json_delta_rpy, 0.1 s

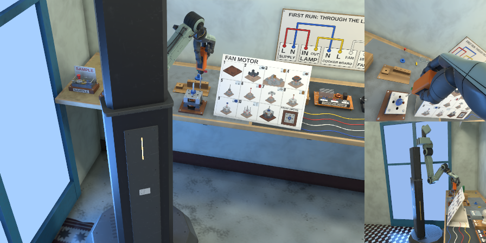R 269 -387 266, 3 2 -100, 65 -76 0, 35, tips 11 27 148, 31 79 150, 9 83 150, -14 52 67. Base. Camera -1432 219 1183, 78 -24 -58, -28 -96 1

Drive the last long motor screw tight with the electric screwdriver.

{"arm": {"position": {"x": 0.6, "y": 0.0, "z": -0.4}, "grip": 0.17}}
